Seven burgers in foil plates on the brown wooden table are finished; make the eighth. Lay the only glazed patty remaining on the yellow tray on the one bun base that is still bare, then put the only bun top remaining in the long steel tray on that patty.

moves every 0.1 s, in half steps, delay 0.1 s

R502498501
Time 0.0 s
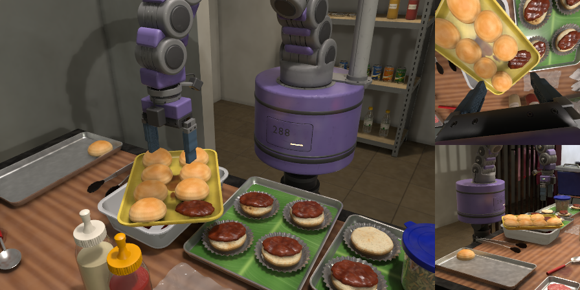C527 R471593415499600500585500448094e500487446

B499495500
B496482500
B492467500
B489458500
B490459500
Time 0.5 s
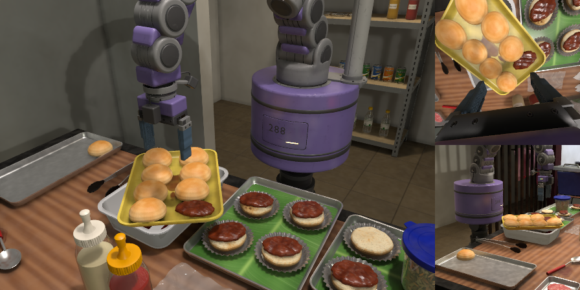C527 R463593424499600500585501448094e490487455

B492469500
B496486500
hold
hold
hold
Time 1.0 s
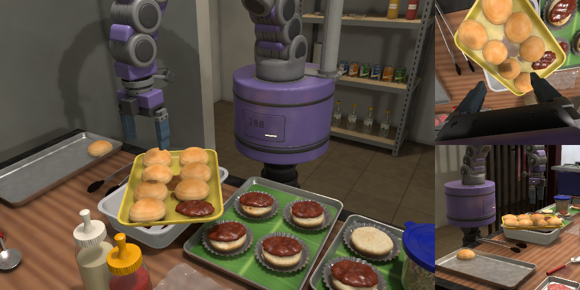C527 R455593431500600500585500448094e485487460

hold
hold
hold
hold
R500496503
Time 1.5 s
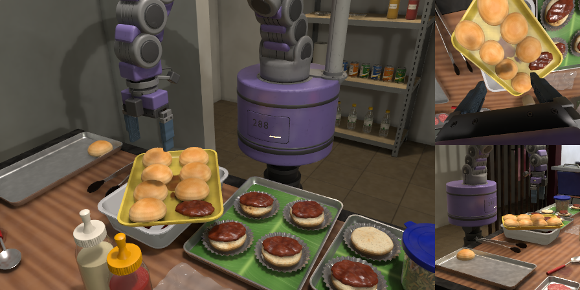C527 R457593430500600500585500448094e485487460

hold
R503498500500498500496
R516506490500484500500
R532514478500466500491
R545520467500452500500
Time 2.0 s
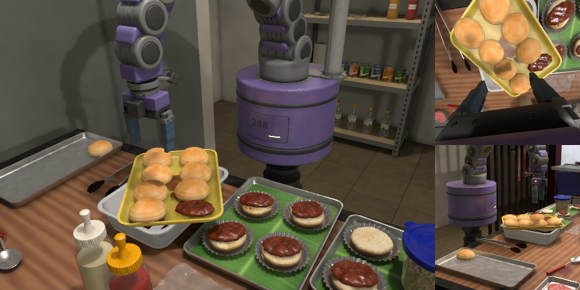C527 R458594429500600500590500455086e485487459

R550522464500446500500
R551524462500444500500
R551524462497444500500
R549526465498444499500
R547528467500444500500
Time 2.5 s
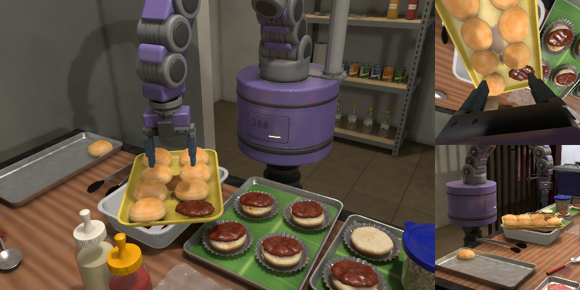C527 R472602419500600500600500505084e492492451

R540538469500444500500
R534548476500446500500
R524556484498452499500
R516556490497458500500
R507546498499476502500
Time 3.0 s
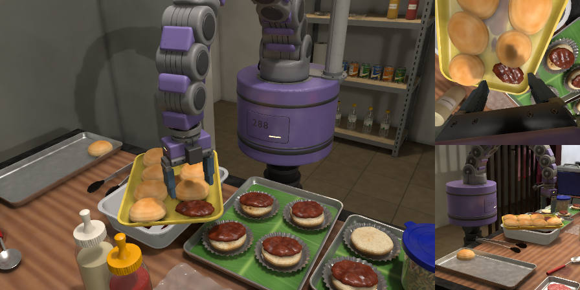C527 R481615411500600500585500552084e496501442

R502534501500492500500
R499518502
hold
hold
R500496503
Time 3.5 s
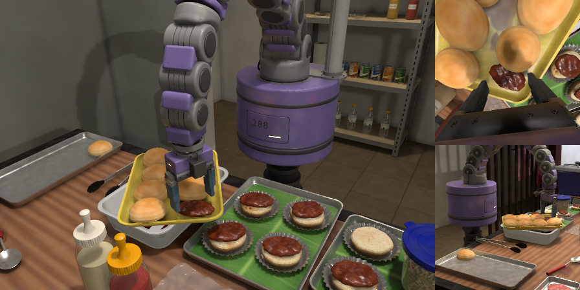C527 R481622411500600501581500558084e495508440

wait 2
R499496504
hold
R499496504
R500496503
hold
R502498501
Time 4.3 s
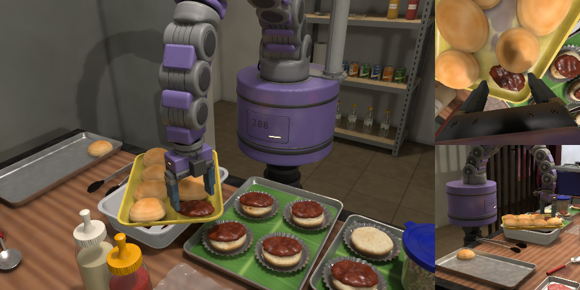C527 R481621412500600500581500558084e495507440

R503502500
R504506498
R504508498
R503508500
R502506501
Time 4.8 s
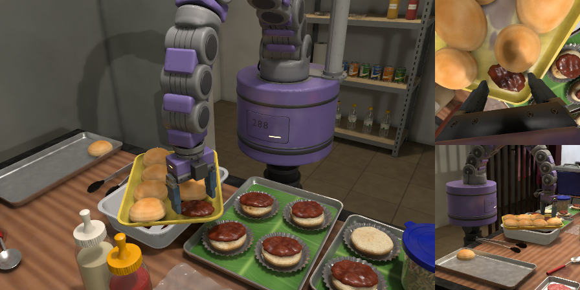C527 R482624411500600501581500558084e495509439

R500506503
R500508503
R500508503
R500508503
R500508503
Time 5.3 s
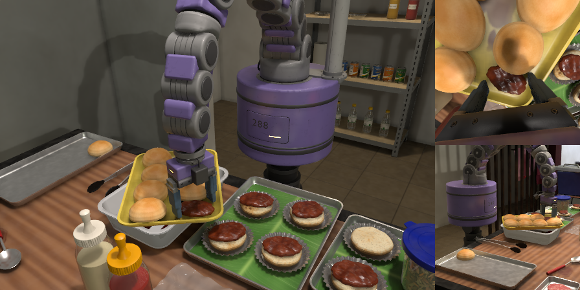C527 R482626411500600501581500558084e495512438

R500508503
R500510503
R502510501
R500498503
R499496502
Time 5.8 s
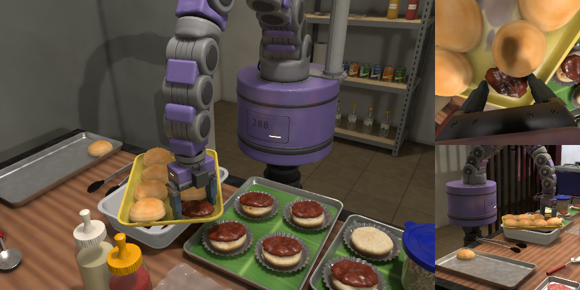C527 R482628411500600500581500558084e495513437

hold
hold
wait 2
R500498503500500500460
R500498503500500500460
R500498503500500500460
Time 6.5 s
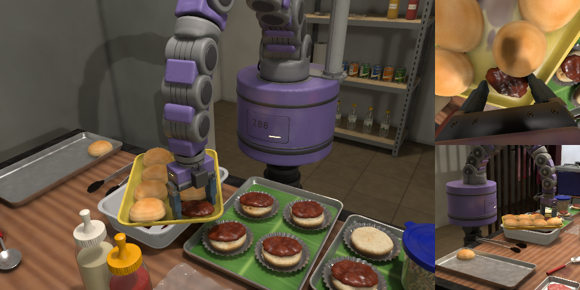C527 R481628411500600500581500558083e494513438

hold
hold
hold
hold
R500498503500500500497
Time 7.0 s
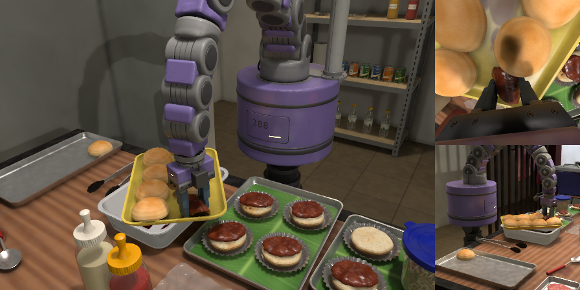C527 R481628411500600500581500558044e494513438

hold
hold
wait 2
R502490494
R506480487
R510468485
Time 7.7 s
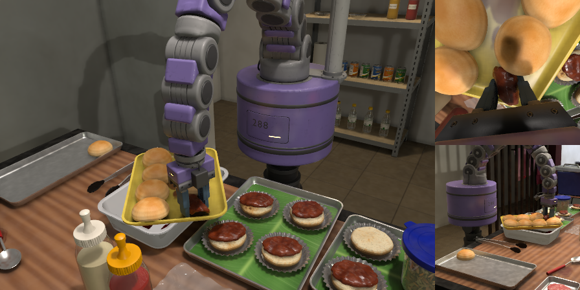C527 R482627410500600500581500558042e495513437

R513458488
R512448492
R510444495
R507452501
R507464504
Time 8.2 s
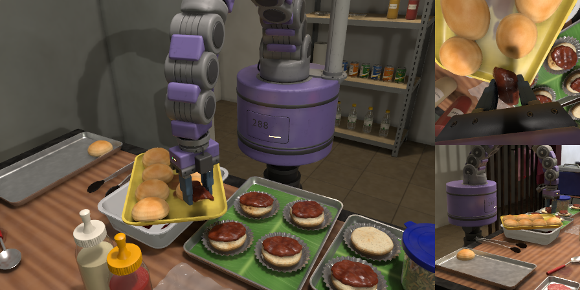C527 R485615407500600500581500558042e499504438

R503480503
R502490501
hold
hold
R518496500
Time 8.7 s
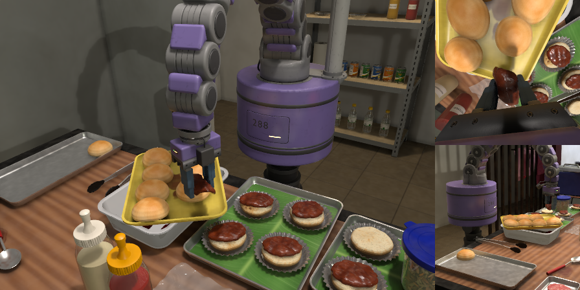C527 R486612407500600501581500558042e500501439

R540496497
R562496496
R579496492
R594496489
R607498490
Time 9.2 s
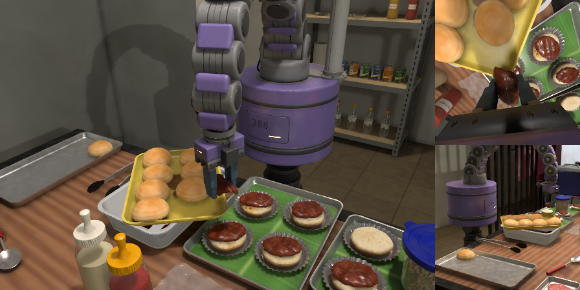C527 R503612405500600500581500558042e514498436

R613502489
R613502489
R611504488
R610504490
R610508490
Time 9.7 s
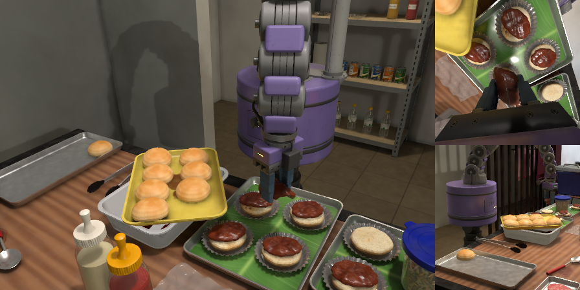C527 R531613402499600501581500558042e533498431

R610510490498500499500
R610514490
R607518490
R607522490
R604524487
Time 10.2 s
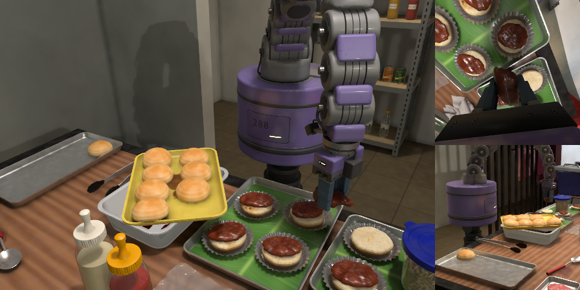C527 R561618399499600500581500558042e558502428

R590528488
R569536494
R538540499
R514536499
R501520498
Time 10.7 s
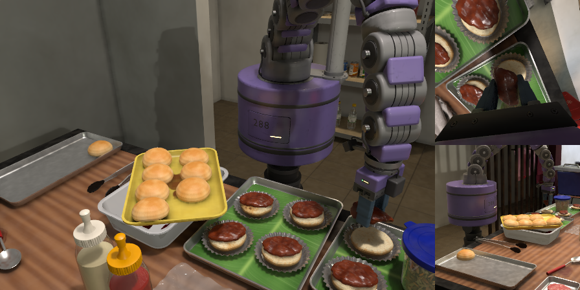C527 R580629396500600500581500558042e576513424

R499504502
hold
hold
R504508501
R511520499
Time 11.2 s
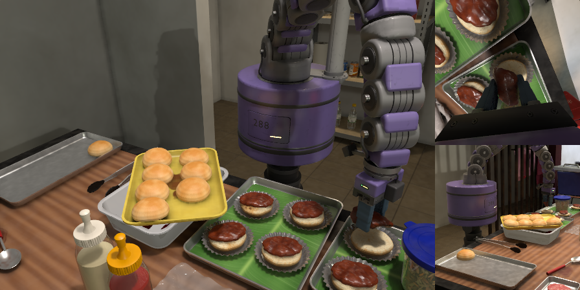C527 R580630396500600500581500558042e575513424

R513528498
R510530498
R506524500
R503516503500500500538
R500508503
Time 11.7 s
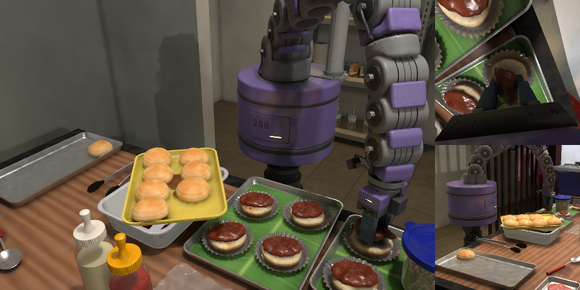C527 R582638395500600500581500558042e578520421

hold
hold
hold
hold
hold
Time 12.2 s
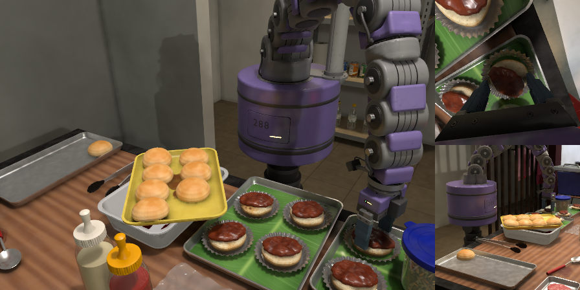C527 R582639395500600500581500558080e578522421

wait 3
R500472503
R497444503
R489420509
R474412517500504500509
R448426532500516500500
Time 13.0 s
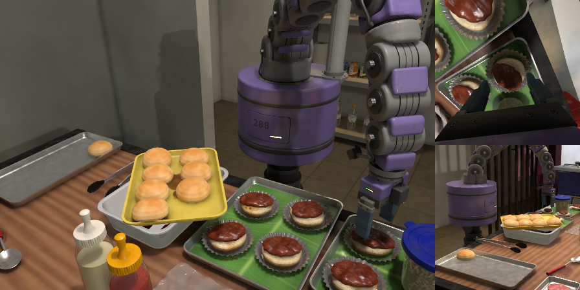C527 R581629396500600500581500558080e577513424

R424446548500524500514
R410464557500528500500
R406468559500530500500
R406472562502530501500
R405472560502530501500
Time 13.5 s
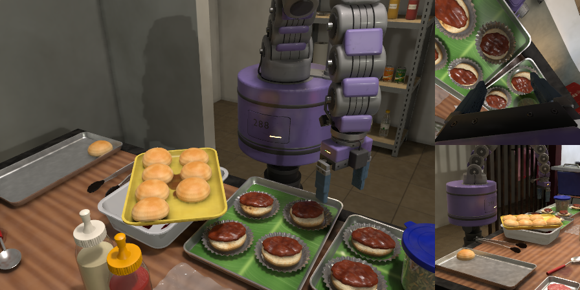C527 R559614410501600499593499537094e557496435

R405474560502530501500
R404478562502530501500
R404480562500530503500
R404484562500530503500
R405486563502528501500
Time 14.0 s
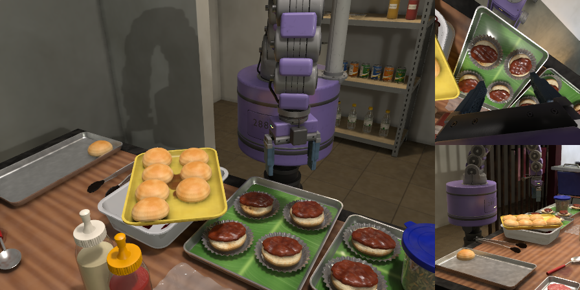C527 R537609424500600500599500514094e541490444

R404488562500528500500
R404492562502530501500
R404494565502530501500
R404496565502530501500
R404496565502530501500
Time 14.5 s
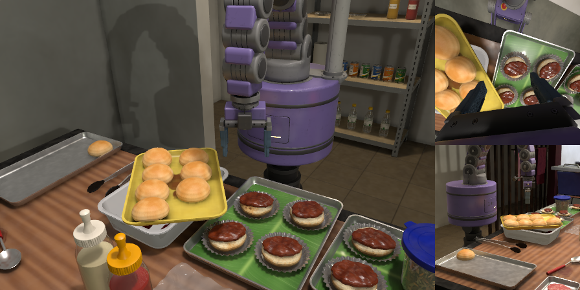C527 R511607440501600500599499487094e519487456

R402496563500530503500
R402498563500530503500
R401498565502530501500
R402498563502530501500
R404498565500530503500
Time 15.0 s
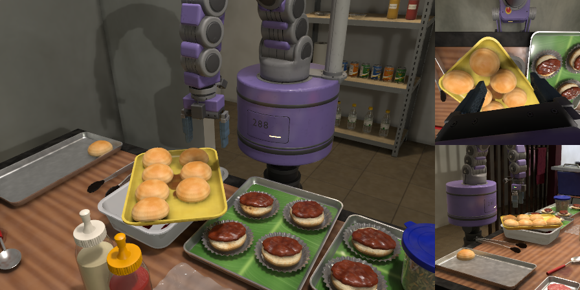C527 R483607459501600500591499458094e494487473

R405498566500528503500
R404500565502528501500
R402500563502530501500
R404500565502530501500e439512545
R404500565500530503500e442514545
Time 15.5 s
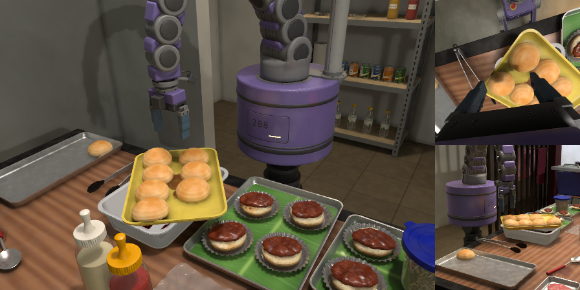C527 R460607474501600500578499437094e479489485

R402502563500530503500e441518547
R407504565502530501500e440522548
R405506563502530501500e440526548
R405508566500530503500e440530548
R407512565500530503500
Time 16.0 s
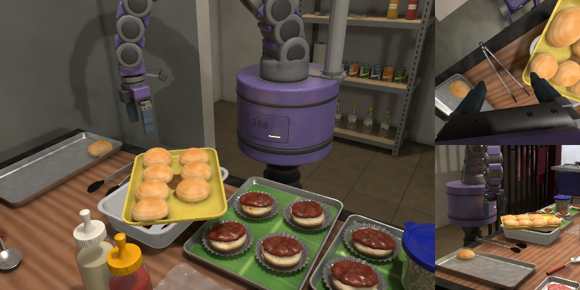C527 R434608491501600500558499418094e463493499

R407514565500528503500
R408520563502528501500
R409522564502530501500
R408524566500530503500
R411526566500526503500
